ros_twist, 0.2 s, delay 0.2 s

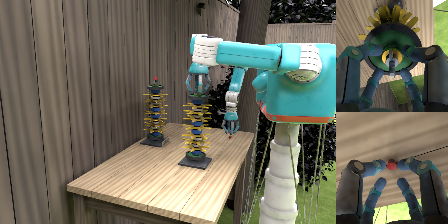R 226 -409 41, 0 0 -100, -98 -21 0, 29, tips 0 -21 123, 21 0 123, 0 21 123, -21 0 123. L 403 15 349, 0 0 -100, -97 -26 0, 41, tips 0 27 123, 27 0 123, 0 -27 123, -27 0 123. Base. Camera 316 1302 543, 17 -96 -22, -98 -17 1

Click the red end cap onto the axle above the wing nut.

right_twist: {linear: {x: -0.003, y: -0.002, z: -0.002}, angular: {x: 0.00, y: 0.00, z: 0.00}}
right_gripper: {position: 0.029}
right_thumb: {thumb_x: 0.000, thumb_y: 0.000, thumb_z: 0.000}
right_index: {index_x: 0.000, index_y: 0.000, index_z: 0.000}
right_middle: {middle_x: 0.000, middle_y: 0.000, middle_z: 0.000}
right_ring: {ring_x: 0.000, ring_y: 0.000, ring_z: 0.000}
left_twist: {linear: {x: 0.000, y: 0.000, z: 0.000}, angular: {x: 0.00, y: 0.00, z: 0.00}}
left_gripper: {position: 0.042}
left_thumb: {thumb_x: 0.000, thumb_y: 0.000, thumb_z: 0.000}
left_index: {index_x: 0.000, index_y: 0.000, index_z: 0.000}
left_middle: {middle_x: 0.000, middle_y: 0.000, middle_z: 0.000}
left_ring: {ring_x: 0.000, ring_y: 0.000, ring_z: 0.000}
cmd_vel: {linear: {x: 0.000, y: 0.000}, angular: {z: 0.00}}
